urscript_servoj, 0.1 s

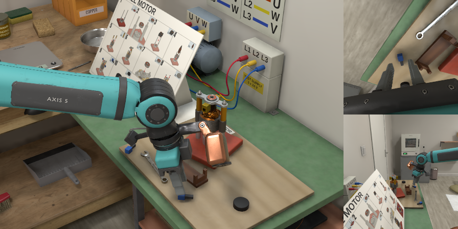R joints 18 -13 115 -3 64 12, 547 -163 60, 21 -11 -97, 49 87 0, 34. Camera 175 -961 853, 33 76 -56, 92 -40 0
servoj([0.3057, -0.2241, 2.0085, -0.0483, 1.1152, 0.2176])
rq_move(177)

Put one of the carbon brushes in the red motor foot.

servoj([0.2961, -0.2232, 2.0411, -0.0658, 1.0855, 0.2512])
